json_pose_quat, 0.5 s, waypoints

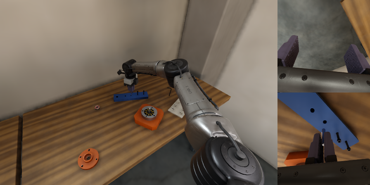R 418 -756 949, 0 0 -100, -20 -98 0, 7. L 518 82 1158, 0 0 -100, 0 -100 0, 94. Base. Head -75 40. Camera 183 -82 1516, 20 -74 -65, -97 -26 0
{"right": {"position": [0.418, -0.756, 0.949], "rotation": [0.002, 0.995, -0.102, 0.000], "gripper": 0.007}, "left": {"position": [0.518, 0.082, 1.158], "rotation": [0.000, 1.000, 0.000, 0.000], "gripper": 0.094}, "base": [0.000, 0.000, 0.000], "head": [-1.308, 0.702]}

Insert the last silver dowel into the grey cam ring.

{"right": {"position": [0.273, -0.628, 1.021], "rotation": [0.000, 0.995, -0.102, -0.001], "gripper": 0.000}, "left": {"position": [0.517, 0.082, 1.158]}}
